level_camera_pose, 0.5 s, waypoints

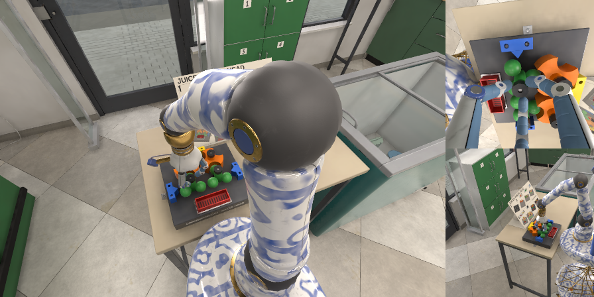R -104 573 345, 1 100 0, 25 0 97, 31, tips 0 -23 146, 24 6 146, -16 17 145. Base. Head -21 51. Camera 693, 0 78 63, 100 0 0
R474643336501600500525500597031t500500500i500500500m500500500 B500500500 E500500

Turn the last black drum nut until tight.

R480633332500600500488500599070t500477500i516517500m477506501
